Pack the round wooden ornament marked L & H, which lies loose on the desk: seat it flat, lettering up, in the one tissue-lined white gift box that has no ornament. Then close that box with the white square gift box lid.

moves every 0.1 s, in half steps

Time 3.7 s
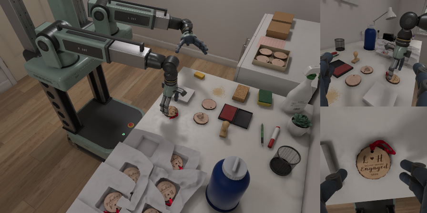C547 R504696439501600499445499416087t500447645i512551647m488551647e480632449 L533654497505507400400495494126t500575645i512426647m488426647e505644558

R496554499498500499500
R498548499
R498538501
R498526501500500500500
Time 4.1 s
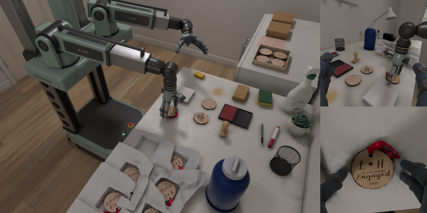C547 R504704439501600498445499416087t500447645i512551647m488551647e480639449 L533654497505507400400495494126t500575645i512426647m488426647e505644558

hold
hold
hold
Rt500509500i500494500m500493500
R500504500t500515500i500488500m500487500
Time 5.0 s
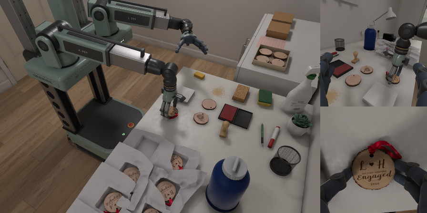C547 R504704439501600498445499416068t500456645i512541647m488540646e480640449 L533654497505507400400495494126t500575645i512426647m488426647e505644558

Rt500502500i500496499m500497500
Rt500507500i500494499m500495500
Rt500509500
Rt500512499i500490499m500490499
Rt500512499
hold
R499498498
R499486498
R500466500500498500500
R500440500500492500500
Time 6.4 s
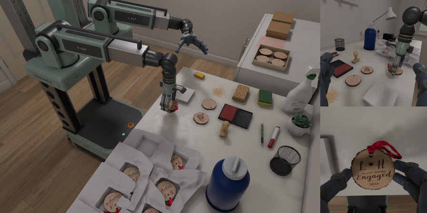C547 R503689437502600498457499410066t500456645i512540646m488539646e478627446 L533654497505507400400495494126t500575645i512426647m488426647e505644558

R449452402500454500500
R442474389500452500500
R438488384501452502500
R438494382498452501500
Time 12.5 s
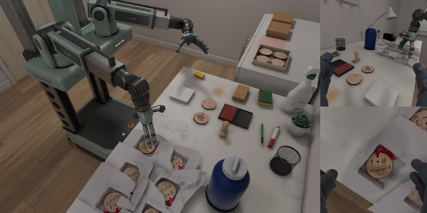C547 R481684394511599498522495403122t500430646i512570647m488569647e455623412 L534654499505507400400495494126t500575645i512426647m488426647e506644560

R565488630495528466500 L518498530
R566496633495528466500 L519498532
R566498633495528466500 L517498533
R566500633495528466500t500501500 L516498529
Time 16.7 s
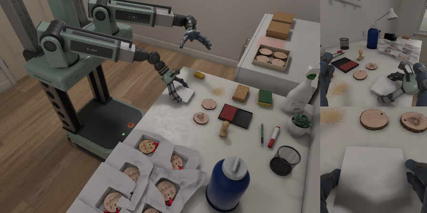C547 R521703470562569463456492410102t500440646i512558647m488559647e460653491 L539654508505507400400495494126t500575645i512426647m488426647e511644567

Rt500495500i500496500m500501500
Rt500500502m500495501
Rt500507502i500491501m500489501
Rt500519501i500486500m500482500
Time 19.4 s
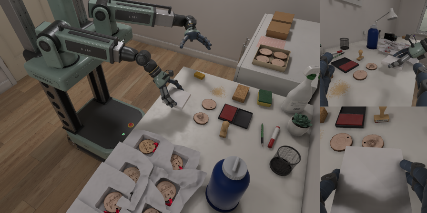C547 R511683439563571468458496409097t500440646i512550647m488556646e449636465 L539654508505507400400495494126t500575645i512426647m488426647e511644567

R439498365t500506501i500498500m500491500
R436498366504498501500m500492500
R430498368i500499500
R426498370504498501500t500505501m500493501
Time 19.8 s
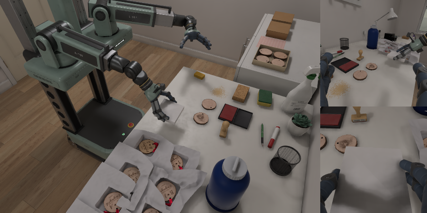C547 R501683418563572470459498409097t500439646i512550647m488556646e441635448 L539654508505507400400495494126t500575645i512426647m488426647e511644567

R423496372t500504501i500501500m500494501
R421498374504500501500
R420502376504500501500t500503500
R419508383t500504500
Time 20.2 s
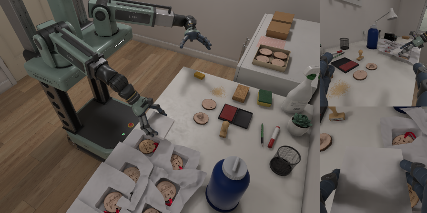C547 R488683397562573472459500409097t500439646i512551647m488557646e432635431 L539654508505507400400495494126t500575645i512426647m488426647e511644567

R430522399502498501500t500505500i500499500m500492500
R442534420
R463540448
R478536473t500504501m500493501
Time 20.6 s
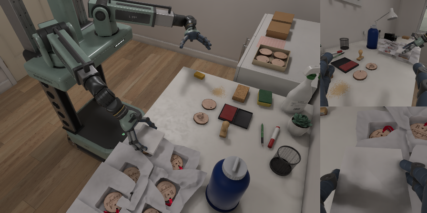C547 R478687383563574474460501408097t500439645i512550647m488556646e424638418 L539654508505507400400495494126t500575645i512426647m488426647e511644567

R491524488t500503501i500501500m500494501
hold
hold
hold
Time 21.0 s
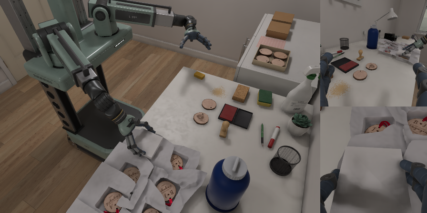C547 R477691381562574474460501408098t500439645i512551647m488556646e424641417 L539654508505507400400495494126t500575645i512426647m488426647e511644567

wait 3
R502498501
R503498503
hold
hold
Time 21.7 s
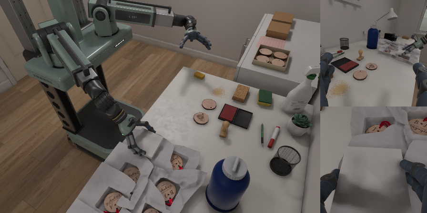C547 R477691382562574474460501408098t500439645i512551647m488556646e424641417 L539654508505507400400495494126t500575645i512426647m488426647e511644567

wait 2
R499508498
R499518496499500498500
R498524499
R498522499
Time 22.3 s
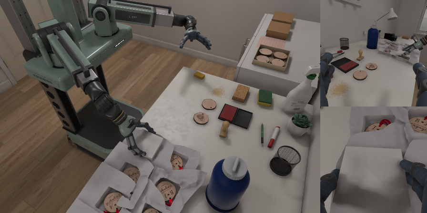C547 R477693381563573473460501408098t500439645i512551647m488556646e424643417 L539654508505507400400495494126t500575645i512426647m488426647e511644567

R499518502
R499512504
R498508509
R497504511
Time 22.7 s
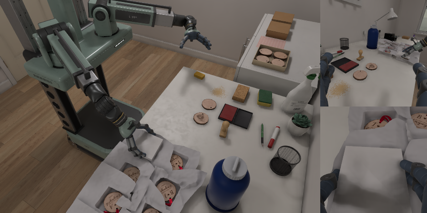C547 R477695382563573473460501408098t500439645i512551647m488556646e424645418 L539654508505507400400495494126t500575645i512426647m488426647e511644567

R497502511i500499500m500493501
R497502511
R495504512501500496500t500504501
R494506510502500491500
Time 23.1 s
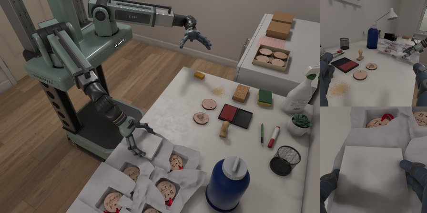C547 R476696384563573473460501408098t500439645i512550647m488556646e423645419 L539654508505507400400495494126t500575645i512426647m488426647e511644567

R494508508501502487500
R495510505501502487500t500505500
R497512505501502489500
R499512504502500493500
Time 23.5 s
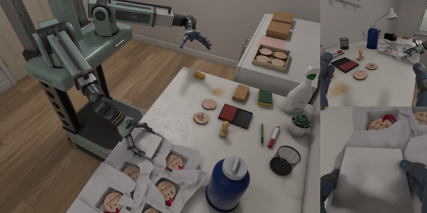C547 R476697385568568473459504409097t500439645i512550647m488556646e420648421 L539654508505507400400495494126t500575645i512426647m488426647e511644567

R499510504
hold
Rt500503501
hold
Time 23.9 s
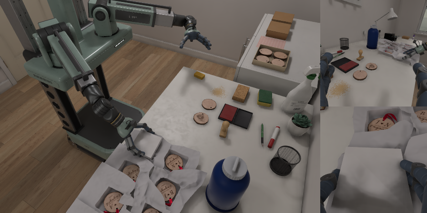C547 R475698385569568473460505409097t500440645i512551647m488557646e419649421 L539654508505507400400495494126t500575645i512426647m488426647e511644567

hold
hold
hold
Rt500505500
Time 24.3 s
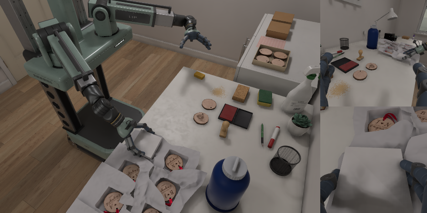C547 R475698385569568473460505409097t500439645i512551647m488557646e419649421 L539654508505507400400495494126t500575645i512426647m488426647e511644567

Rm500492500
hold
Rt500504501
hold
Rt500502501i500502500m500495501
Rt500499501i500508500m500501501
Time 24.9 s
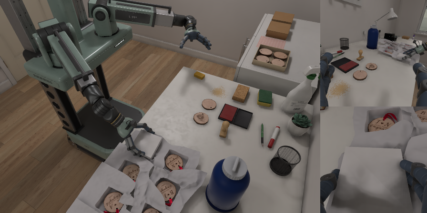C547 R475698385569568473460505409098t500439645i512551647m488557646e419649421 L539654508505507400400495494126t500575645i512426647m488426647e511644567

R500498500t500497501i500512500m500507501
Rt500496500i500513500m500507500
R499496498m500506500
R499492498m500502500
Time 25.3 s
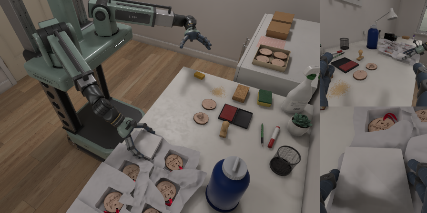C547 R475698385569568473460505409111t500435645i512564647m488564647e419649421 L539654508505507400400495494126t500575645i512426647m488426647e511644567

R499484498i500501500
R500476500
R500468500
R500464500
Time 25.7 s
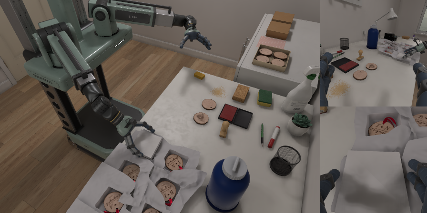C547 R475694385569568473460505409112t500435645i512564647m488564647e419647421 L539654508505507400400495494126t500575645i512426647m488426647e511644567

R500470500
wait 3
R500498500
hold
R500498500498500501500t500511500i500491500m500491500
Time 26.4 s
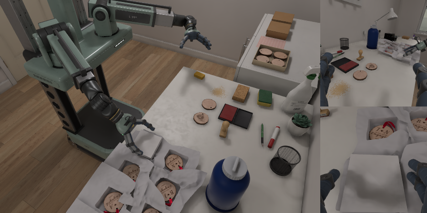C547 R475692385569568473460505409112t500435645i512564647m488564647e419644421 L539654508505507400400495494126t500575645i512426647m488426647e511644567

R500494500495500503500t500513501i500489500m500489500
R501492502491498504500t500511500i500489500m500489500
R499490502489498507500t500506500i500489500m500489500
R499490502487498507500t500504500i500489500m500489500
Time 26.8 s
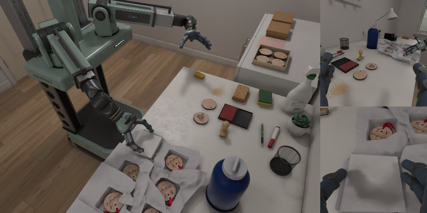C547 R475691385567568471460501408088t500447646i512552647m488552647e419643422 L539654508505507400400495494126t500575645i512426647m488426647e511644567

R499490502487498507500t500504500i500490500m500490500
R501490502487498507500t500506500i500496500m500495500
R501490502487498507500t500508500i500497500m500497500
R501494502489498507500t500501500i500496500m500496500
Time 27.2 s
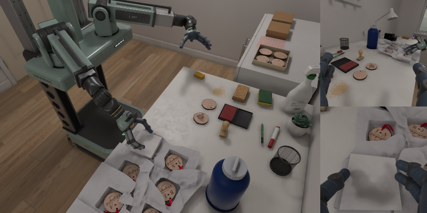C547 R475689386565569467461493408073t500453646i512544647m488543647e420642425 L539654508505507400400495494126t500575645i512426647m488426647e511644567

R501500502493498506500i500498500m500499500
R501506502t500502500
R500512500t500508499i500494499m500495499
R500516500t500502500i500501500m500501500
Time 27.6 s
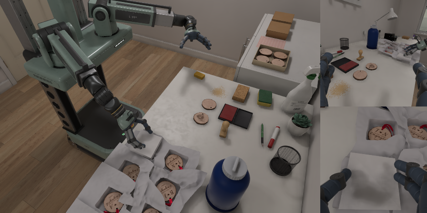C547 R475690386563569466462489408068t500456646i512541647m488541647e421642426 L539654508505507400400495494126t500575645i512426647m488426647e511644567

R500516500t500501500i500501500m500501500
R501514502
R501514502
R501514504
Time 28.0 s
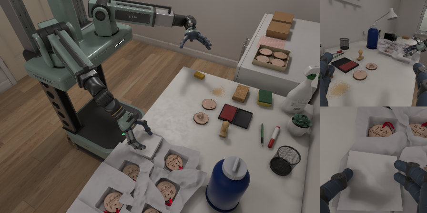C547 R475692386564569466462489408067t500457645i512541647m488542647e421644426 L539654508505507400400495494126t500575645i512426647m488426647e511644567

R501518504
R501518502
R501518502
Rt500497501
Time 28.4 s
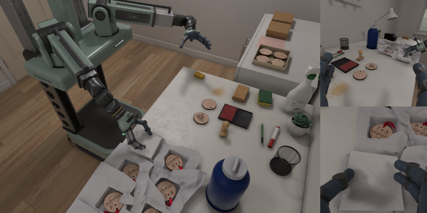C547 R475692387565569466462491408065t500460645i512542647m488542647e421644426 L539654508505507400400495494126t500575645i512426647m488426647e511644567

Rt500496501
Rt500495501
hold
Rt500494501
hold
Rt500493501
R502514499
R502506499t500493501
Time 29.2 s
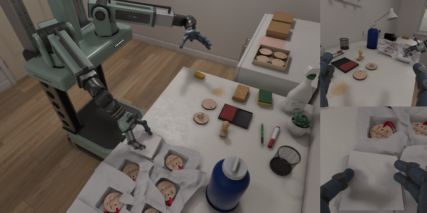C547 R475692387565569467462492408066t500459645i512542647m488542647e421644425 L539654508505507400400495494126t500575645i512426647m488426647e511644567

R502498499t500492501
R502490499496500507500
R502484499496500507500
R502480499496500509500
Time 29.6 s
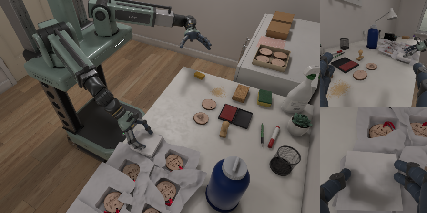C547 R475691387563570466462490408072t500452646i512542647m488542647e421643426 L539654508505507400400495494126t500575645i512426647m488426647e511644567

R500480500498500507500t500499500
R500486500t500504500
Rt500505499
hold
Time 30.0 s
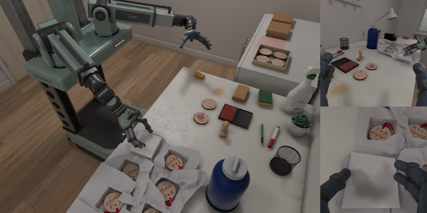C547 R475689387561571466462488408070t500454646i512542647m488542647e422640426 L539654508505507400400495494126t500575645i512426647m488426647e511644567

R500498500
Rt500501500
Rt500499500i500502500m500502500 Lt500499500i500501500m500501500
R500498500501500502500t500487500i500514500m500513500 L495500489502502499500t500488500i500512500m500512500
Rt500475500i500522500m500522500 L487504474506506498500i500512500m500512500
R500498500499500504500t500478501i500525500m500525500 L477508450509512496500t500489500i500511500m500511500
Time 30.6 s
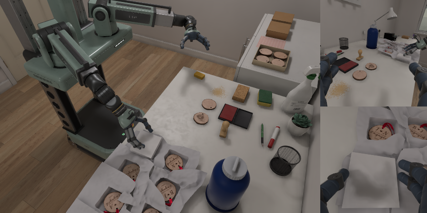C547 R475689387560572466462488408090t500445646i512553647m488552647e423640426 L538654507504508400400495495114t500566646i512435647m488435647e511644566

R498498501499502504500 L467512428514518492500t500492499i500511499m500511499
Rt500492499m500509499 L459514409516522492500t500494500i500511500m500511500
R498498501501500504500t500495499 L455516400520526491500t500494500i500511500m500511500
R498498501501500504500t500496499 L453518394520526491500t500494500i500512500m500512500
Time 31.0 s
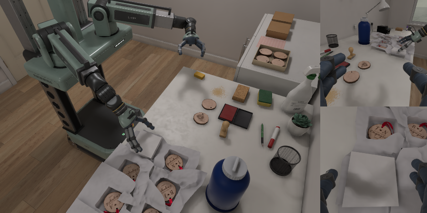C547 R475689387559573465462486408123t500430646i512570647m488569647e423639427 L532657494494516402400500506093t500558646i512448647m488448647e511642555

Rt500499500 L453518394520526491500t500493500i500512500m500512500
R498498501499500504500 L453516394520526491500t500492500i500512500m500512500
R498498501499500504500 L453516394520526491500t500492500i500512500m500512500
L452516395520526491500t500491500i500512500m500512500
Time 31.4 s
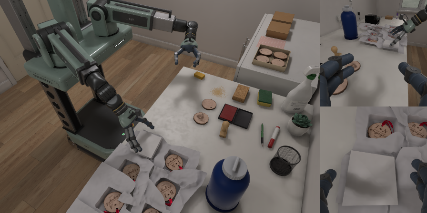C547 R475689387557574465463486408124t500429646i512570647m488570646e424639427 L525660477481528406402503521071t500549646i512461647m488461647e512639539

R498498501501502504500 L452518395520526491500t500491500i500512500m500512500
R498498501501502504500 L454518396520526491500t500491500i500512500m500512500
L453518394520526491500t500489500i500512500m500512500
R500500500499500504500 L453520394520526491500t500488500i500512500m500512500
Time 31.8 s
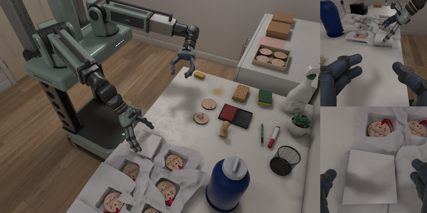C547 R474689387555576465462485409124t500429646i512570647m488570646e424638427 L517663460469540414407505535046t500538646i512475647m488475647e512636522

R500502500 L452520395520526489500t500488500i500505500m500505500
R500506500 L452520395520526489500t500487500i500506500m500506500
R501510502 L452520395520526491500t500487500i500504500m500504500
R501518502 L453520394520526491500t500498499i500502499m500502499
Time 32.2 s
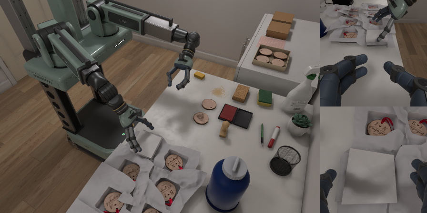C547 R474690387554576464462484409124t500429646i512570647m488570646e425638427 L509667443460551424413506549023t500523646i512483647m488483647e512634502

R501528502 L453522394520526491500t500492497i500508497m500508497
R500538500 L453522394520526491500t500495500i500501500m500501500
R500544500 L452524395520526491500t500491498i500505499m500505499
R500544500 L453528399518526491500t500485495i500510497m500510497
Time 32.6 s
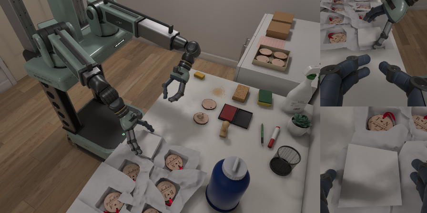C547 R475695387554576465462484409124t500429646i512570647m488570646e425643427 L501671426453561437422503562013t500516645i512487646m488487646e511632481

R498538501 L453532401518524491500t500501501i500499501m500499501
R500530500 L462532417516520492500t500504502
R500520500 L471530437513516493500i500493502m500493502
R500512500 L484522463509510496500i500496501m500496501
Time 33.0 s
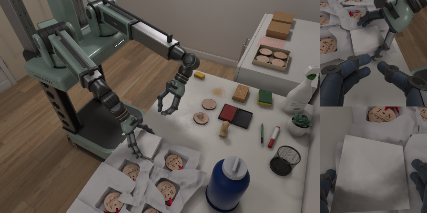C547 R475701387554576464462484409124t500429646i512570647m488570646e425647426 L494677412449569449430500572012t500515645i512487646m488487646e508633461

hold
L497504495502502499500
R501500502
hold
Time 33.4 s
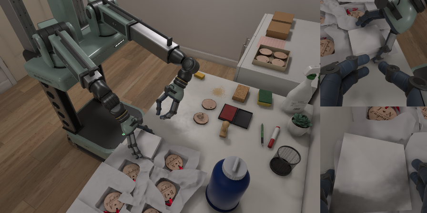C547 R474702387554576465462484409124t500429646i512570647m488570646e425648426 L493679410448571452432500573014t500516645i512485647m488485647e508634458

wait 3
L502498501
hold
hold
Rt500500499 L501498502
hold
hold
Rt500501500i500499500m500498500
Rt500513501i500489500m500487500
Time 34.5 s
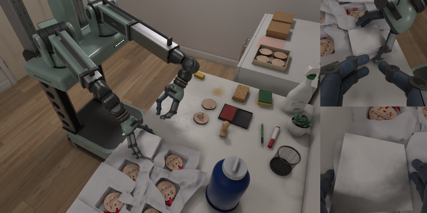C547 R475702387554576465462485409123t500429645i512570647m488569646e425648426 L493679410448571452432500573014t500516645i512485647m488485647e508634458

hold
R500500500t500512501i500489500m500488500
Rt500507500i500491500m500495500
Rt500499501i500498500
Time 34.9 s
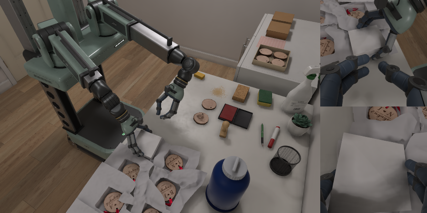C547 R475702387554576465462484409101t500439646i512558647m488558646e425648426 L493679410448571452432500573014t500516645i512485647m488485647e508634458

Rt500509502i500492501m500490501
Rt500520502i500484501m500481501
Rt500527500i500479500m500476500
R500500500t500527500i500479500m500476500
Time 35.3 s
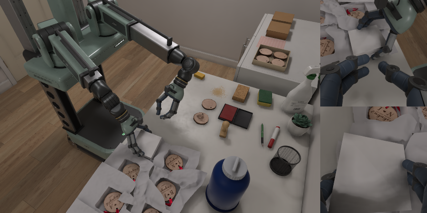C547 R475702387554576465463484409097t500441646i512554647m488557646e425648426 L493679410448571452432500573014t500516645i512485647m488485647e508634458

Rt500527500m500475500
Ri500481500
Rt500527499i500480500m500474499
hold
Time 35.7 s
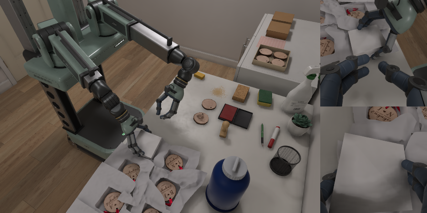C547 R474702387554576464462484409096t500442646i512553647m488557646e425648426 L493679410448571452432500573014t500516645i512485647m488485647e508634458

hold
hold
L491500490
L482502478
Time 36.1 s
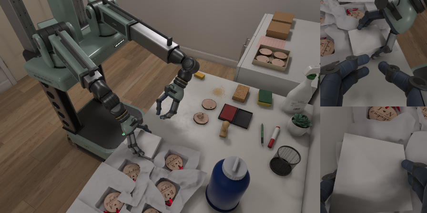C547 R474702387554576464462484409096t500442646i512553647m488557646e425648427 L493679410448571452432500573014t500516645i512485647m488485647e508634458

L462508458
L450514443
L443526434
L444536436
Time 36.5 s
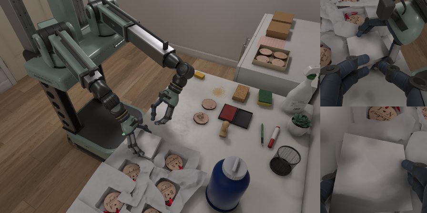C547 R474702387554576464462484409096t500442646i512553647m488557646e425648427 L486681402448571452432499573014t500516645i512485647m488485647e502635451

Rt500525500i500481500m500475500 L459542453
L474542472
L488534487
L497524495
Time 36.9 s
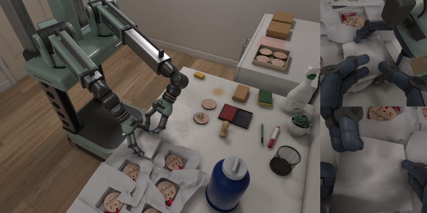C547 R474702387554576464462484409096t500442646i512553647m488557646e425648427 L481687396448571452432499573014t500516645i512485647m488485647e498641445

L500518500
L501516502
L501514502
L500512500
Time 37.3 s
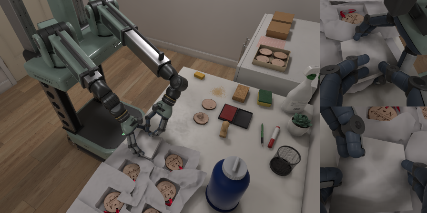C547 R474702387554576464462484409096t500442646i512553647m488557646e425648427 L481691396448571452432500573014t500516645i512485647m488485647e498644445

L500510500
L500508500
L501510502
L501512502
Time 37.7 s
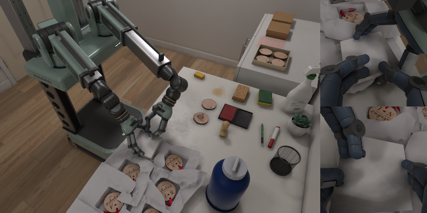C547 R474702387554576464462484409096t500442646i512553647m488557646e425648426 L481691396448570452432500573014t500516645i512485647m488486646e498645445

hold
hold
Lm500498501
Lm500498502
